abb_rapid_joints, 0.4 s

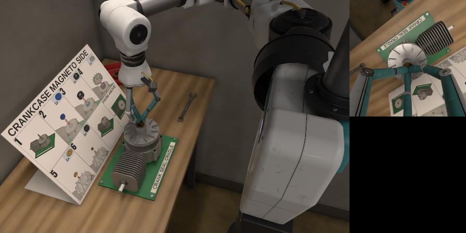R joints 80 63 -84 122 -96 90 -148, 383 -213 176, 0 0 -100, 89 45 0, 1, tips 0 -6 197, 6 4 198, -6 4 198. Torso joints 435. Base. Camera 81 346 815, 23 -67 -71, -94 -33 0
MoveAbsJ [80.3,62.6,-83.7,121.7,-95.7,90.3,-148.1], vmax, fine, tool0;
g_MoveTo 0.8;
Set_thumb [0.0,-6.0,197.4];
Set_index [6.1,3.6,197.8];
Set_middle [-6.4,3.6,197.8];
Set_torso [434.7];
Set_base [0.0,0.0,0.0];

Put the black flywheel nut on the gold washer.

MoveAbsJ [79.8,62.6,-83.9,121.6,-96.3,89.8,-148.2], vmax, fine, tool0;
g_MoveTo 0.0;
Set_thumb [0.0,1.4,195.0];
Set_index [-4.3,-2.5,193.4];
Set_middle [4.1,-2.5,193.3];
